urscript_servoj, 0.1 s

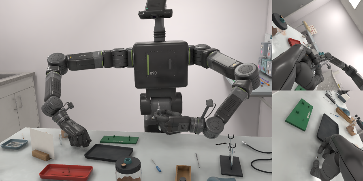R joints 90 78 -119 92 136 -45 -85, 384 -379 0, 2 6 -100, 34 94 6, 10, tips 18 29 106, 18 65 108, 6 44 74, -10 40 66, -21 39 59. L joints 78 27 -114 75 -147 -58 -37, 436 -41 176, -65 -73 21, -75 67 2, 0, tips 19 -36 106, 19 -55 108, 7 -45 62, -11 -43 55, -23 -42 51. Torso joints 369. Base. Camera 1377 -72 502, -97 -5 -24, -4 100 -4
servoj([1.5661, 1.3587, -2.0792, 1.6119, 2.3821, -0.7937, -1.4922]) # right
rq_move(228) # right
set_thumb([0.018, 0.029, 0.106]) # right
set_index([0.018, 0.065, 0.108]) # right
set_middle([0.006, 0.044, 0.074]) # right
set_ring([-0.010, 0.040, 0.066]) # right
set_little([-0.021, 0.039, 0.059]) # right
servoj([1.3630, 0.4797, -1.9836, 1.3083, -2.5647, -1.0044, -0.6529]) # left
rq_move(255) # left
set_thumb([0.019, -0.036, 0.106]) # left
set_index([0.019, -0.055, 0.108]) # left
set_middle([0.007, -0.045, 0.062]) # left
set_ring([-0.011, -0.043, 0.055]) # left
set_little([-0.023, -0.042, 0.051]) # left
set_torso([0.369])
set_base([0.000, 0.000, 0.0000])

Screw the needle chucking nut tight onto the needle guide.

rq_move(240) # right
set_thumb([0.018, 0.034, 0.106]) # right
set_index([0.019, 0.060, 0.108]) # right
set_thumb([0.021, -0.055, 0.095]) # left
set_index([0.024, -0.035, 0.090]) # left
set_little([-0.022, -0.042, 0.050]) # left
